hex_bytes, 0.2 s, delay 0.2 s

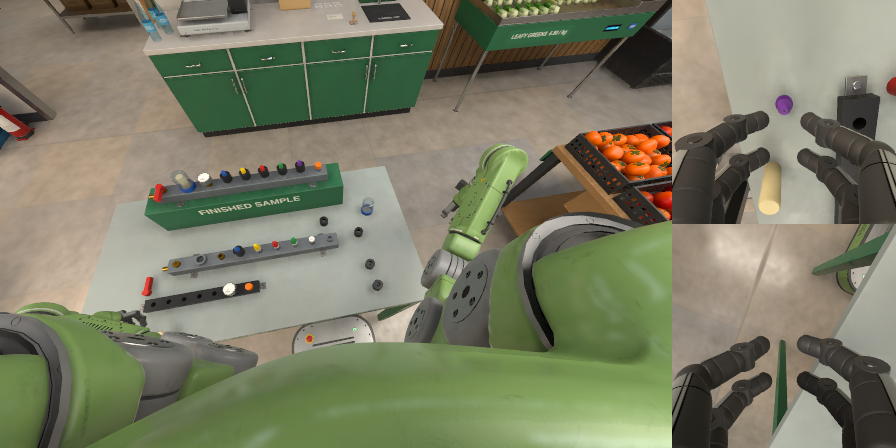R 403 661 386, 0 100 0, -81 0 -58, 22, tips 18 -19 146, 18 19 147, -18 19 146, -18 -19 146. L -611 752 30, 0 100 0, -6 0 100, 26, tips 18 21 146, 18 -21 146, -18 -20 146, -18 21 146. Base. Head -10 62. Camera 1632, 0 88 47, 100 0 0

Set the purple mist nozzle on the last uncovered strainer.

800800800800800800D3180080080080080080080080080080080080080C7FE8A0800800800CB1800800800800800800800800800800800800800800800800800
